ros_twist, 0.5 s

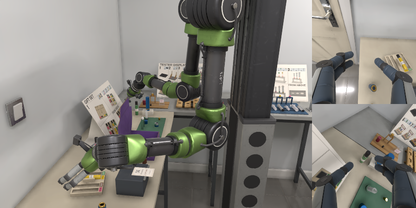R 424 -626 995, 9 -75 -65, -83 -42 37, 49, tips 0 -34 145, 12 33 147, -12 33 147. L 502 328 1069, 75 -14 -64, -18 -98 0, 49, tips 0 34 145, 12 -32 147, -12 -33 146. Base. Camera 216 977 1531, 4 -94 -34, -100 -3 -2

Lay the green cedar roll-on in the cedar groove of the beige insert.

right_twist: {linear: {x: -0.006, y: -0.026, z: -0.010}, angular: {x: -0.03, y: -0.04, z: -0.05}}
right_gripper: {position: 0.049}
right_thumb: {thumb_x: 0.000, thumb_y: 0.000, thumb_z: 0.000}
right_index: {index_x: 0.000, index_y: 0.000, index_z: 0.000}
right_middle: {middle_x: 0.000, middle_y: 0.000, middle_z: 0.000}
left_twist: {linear: {x: 0.000, y: -0.001, z: 0.000}, angular: {x: 0.00, y: 0.00, z: 0.00}}
left_gripper: {position: 0.050}
left_thumb: {thumb_x: 0.000, thumb_y: 0.000, thumb_z: 0.000}
left_index: {index_x: 0.000, index_y: 0.000, index_z: 0.000}
left_middle: {middle_x: 0.000, middle_y: 0.000, middle_z: 0.000}
cmd_vel: {linear: {x: 0.000, y: 0.000}, angular: {z: 0.000}}
